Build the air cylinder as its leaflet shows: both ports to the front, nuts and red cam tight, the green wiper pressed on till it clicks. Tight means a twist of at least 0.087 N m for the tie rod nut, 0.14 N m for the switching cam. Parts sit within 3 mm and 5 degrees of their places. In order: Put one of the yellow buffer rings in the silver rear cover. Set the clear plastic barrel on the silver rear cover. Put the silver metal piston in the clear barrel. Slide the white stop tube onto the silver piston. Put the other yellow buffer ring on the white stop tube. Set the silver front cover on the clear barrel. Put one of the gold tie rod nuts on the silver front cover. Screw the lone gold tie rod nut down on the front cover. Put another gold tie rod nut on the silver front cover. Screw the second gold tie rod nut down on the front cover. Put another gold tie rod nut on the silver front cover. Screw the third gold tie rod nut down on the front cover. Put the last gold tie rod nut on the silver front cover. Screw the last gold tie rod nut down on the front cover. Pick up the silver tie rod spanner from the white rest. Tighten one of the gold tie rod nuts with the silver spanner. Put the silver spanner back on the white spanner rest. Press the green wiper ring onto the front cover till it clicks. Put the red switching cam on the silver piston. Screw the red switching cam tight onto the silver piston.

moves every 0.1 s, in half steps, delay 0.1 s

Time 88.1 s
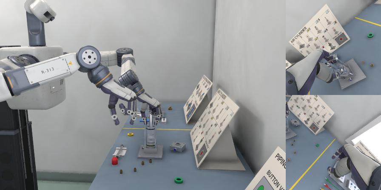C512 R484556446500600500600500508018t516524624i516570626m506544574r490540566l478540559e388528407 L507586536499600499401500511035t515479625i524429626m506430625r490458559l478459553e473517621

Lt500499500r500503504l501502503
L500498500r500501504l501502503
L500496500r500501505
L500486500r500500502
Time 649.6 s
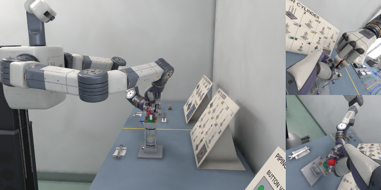C512 R507571535499600500470500596018t515530624i524562625m507564625r490540563l479539557e458529460 L507579538489531405401500511002t517465624i516441625m507455562r490457556l478458551e458532654

R499500498499540498500r500500497l500500498
R499500498499570498500t501511497r500500497l500500498
R501500497500594500500e470476436
R501500497502602499500t502512496m500493497r500501498l500501498
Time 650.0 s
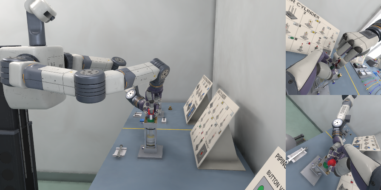C512 R507571536500600499502501600018t515529624i524562625m506564626r490540559l479539553e454528451 L507579538489531405401500511002t517465624i516441625m507455562r490457556l478458551e458532654

R499500498502598499500t502513496i499494498m500492497
R499500498502596499500t501514496i499493498m500491497e485470474 Le500500500
R499500498500596500500t501514496i499492497m500490496r499501499l500501499
R499500498499594498500 Lt504475490i505528487
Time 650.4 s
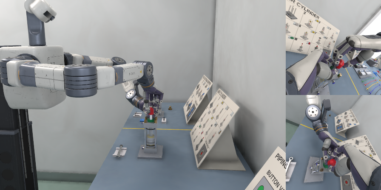C512 R507571536499600500562500579018t515530624i524562625m506564626r490541557l479540552e451522445 L507579538489531405401500511002t517465624i516441625m507455562r490457556l478458551e458533654

R499500498497600499500r500501499l500501499
R499500498497610499500
R499500498499618498500
R501500497499620498500
